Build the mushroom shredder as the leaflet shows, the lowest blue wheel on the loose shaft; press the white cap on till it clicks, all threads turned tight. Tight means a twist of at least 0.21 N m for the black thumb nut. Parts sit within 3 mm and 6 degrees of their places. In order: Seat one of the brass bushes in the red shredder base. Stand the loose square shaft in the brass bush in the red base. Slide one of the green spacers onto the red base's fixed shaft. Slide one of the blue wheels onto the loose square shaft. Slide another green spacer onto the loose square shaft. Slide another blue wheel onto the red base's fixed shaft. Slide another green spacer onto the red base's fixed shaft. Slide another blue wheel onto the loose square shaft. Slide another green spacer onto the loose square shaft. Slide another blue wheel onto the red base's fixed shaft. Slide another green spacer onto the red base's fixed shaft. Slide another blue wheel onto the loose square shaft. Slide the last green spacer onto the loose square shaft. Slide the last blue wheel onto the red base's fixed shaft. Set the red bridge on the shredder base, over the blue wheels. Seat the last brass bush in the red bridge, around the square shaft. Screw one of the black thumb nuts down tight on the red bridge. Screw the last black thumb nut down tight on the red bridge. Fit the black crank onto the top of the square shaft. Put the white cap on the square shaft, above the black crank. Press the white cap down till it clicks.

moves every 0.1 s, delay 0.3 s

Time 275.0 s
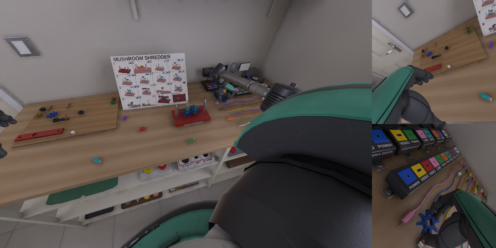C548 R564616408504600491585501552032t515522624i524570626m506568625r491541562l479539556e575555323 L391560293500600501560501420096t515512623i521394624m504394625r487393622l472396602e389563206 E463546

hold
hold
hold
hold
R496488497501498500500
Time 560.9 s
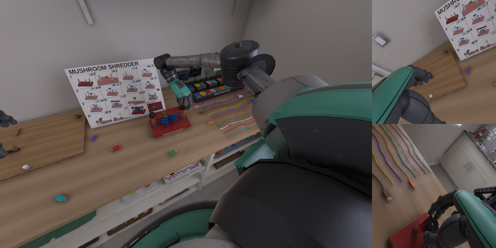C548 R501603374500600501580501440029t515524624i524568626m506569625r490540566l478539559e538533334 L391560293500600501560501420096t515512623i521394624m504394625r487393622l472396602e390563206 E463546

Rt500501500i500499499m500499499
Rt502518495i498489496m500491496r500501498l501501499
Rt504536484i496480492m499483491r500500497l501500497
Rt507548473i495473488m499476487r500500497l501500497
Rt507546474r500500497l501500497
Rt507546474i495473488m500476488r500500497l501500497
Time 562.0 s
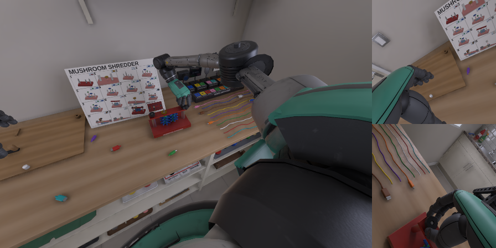C548 R500603374500600500580500440017t515530624i525562626m507563625r491540561l480539555e537534334 L391560293500600501560501420096t515512623i521394624m504394625r487393622l472396602e390563206 E463546

R501500500500510500500t506540479i494476490m498479490
R502500501500511500500t507545475i491475489m495477488
R501500500500510500500t508541479i493478490m498479489r500501499l500501499
R501499500500510500500
R501499500500511500500t511541479m500478489r500501499
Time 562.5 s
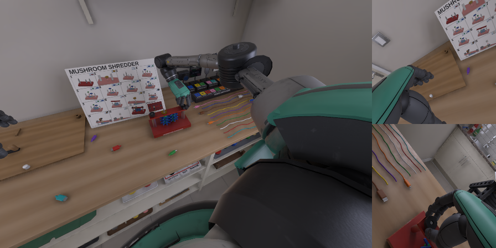C548 R500603374500600500573500432017t513530624i527560625m507564625r490540557l479540552e536534334 L391560293500600501560501420096t515512623i521394624m504394625r487393622l472396602e390563207 E463546

R502499499500511500500t512544475i488479489m505480489r500502499l500501500e501498500
R502499499500510500500t513545473i488478488m502477487
R503499501500510500500t513545473i487475487m497477487
R502499499500511500500
R502499499500510500500
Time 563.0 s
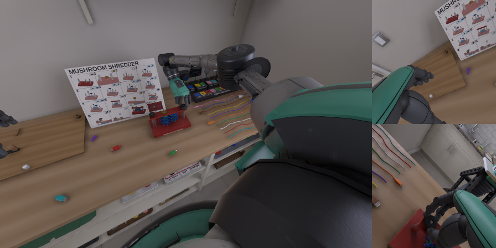C548 R500603374500600500559500419014t512531623i532558625m507563625r490542556l478541551e536535333 L391561293500600501560500420096t515512623i521394624m504394625r487393622l472396602e390563206 E463546

R502499499500506500500t517545473
hold
Rt519546472i491473486m497475487
hold
R502499499501501500500t520546472
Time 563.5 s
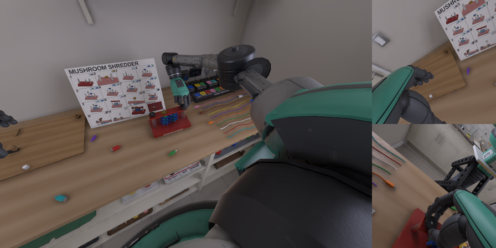C548 R501603374500600499545499411015t508532623i528559625m508564625r490543556l478542551e536536333 L391561293500600501560500420096t515512623i521394624m504394625r487393622l472396602e390563206 E463546

R501499499500503500500
R501499499500505500500
R501499499500505500500t519547471i493471485
hold
R502500499500503500500
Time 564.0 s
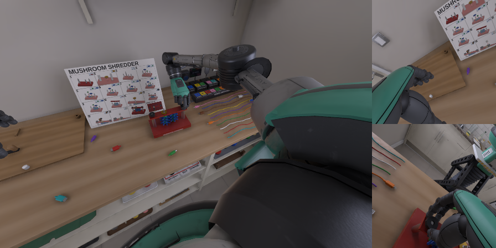C548 R501603374500600500543500410016t510531623i526561625m505563625r490543556l478542551e536536333 L391561293500600501560500420096t515512623i521394624m504394625r487393622l472396602e390563206 E463546

hold
R502499499500503500500
R502499499500503501500
R502500499500503501500
R501499499500500500500
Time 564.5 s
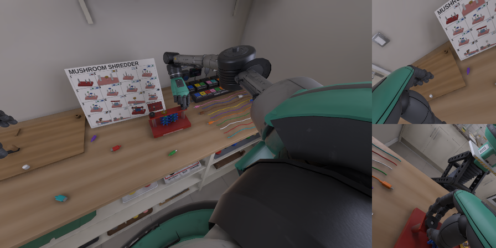C548 R501603374501600500539500408016t511531623i526561626m505562625r490543556l478542551e536536333 L391561293500600501560500420096t515512623i521394624m504394625r487393622l472396602e390563206 E463546

hold
hold
hold
Rt519547471i493470484m500477488
Rt516538481i494477489m500482491
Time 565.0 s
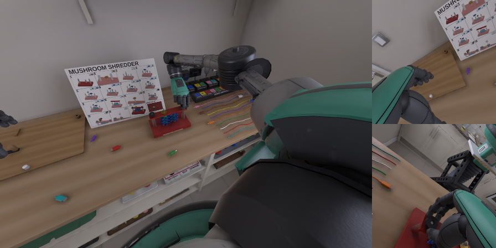C548 R501603374500600500538500407016t511531623i526561626m505562625r490543556l478542551e536536333 L391561293500600501560500420096t515512623i521394624m504394625r487393622l472396602e390563206 E463546

Rt506514496i497492497m500494497
R501498499t499500500i501499500m500501500
R502496501t498499500i503498500m501503501
R502494501t499499499i501500499m500503500
R502487500t500499499i501500499m500503500
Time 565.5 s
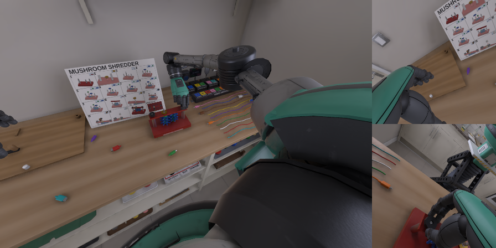C548 R500603374500600500538500407018t513529624i523564626m504561624r490543556l478542551e537536334 L391561293500600501560500420096t515512623i521394624m504394625r487393622l472396602e390563206 E463546

R502479499500499500500t501496499i501505499m500505499r500499501l500499501
R506476495500493500500t502491500i499510500m501511500r500499502
R511479491501488500500t502491501i498510500m501510500r500498506l501498505e521483501
R515489489501485500500t502495501m502505501r500499504l501499504e523483500
R516499488500484500500l501498504e520486499
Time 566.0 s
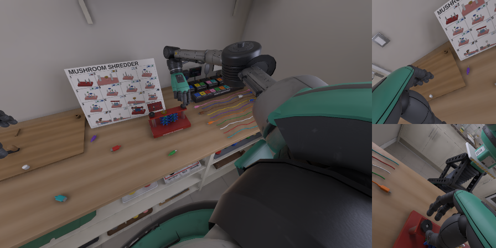C548 R501596373500600500539500408027t512525623i526567625m504568625r490542557l478541551e538533334 L391560293500600501560501420096t515512623i521394624m504394625r487393622l472396602e390563206 E463546

R516504487499483500500t501500500r500498503l501499503e519489498
R517504487499483500500i499500500r500498503e518491499
R517504488500483499500t501500500r500499503l500500502
R517504487500483499500
R517503487500483500500r500501501l500500501
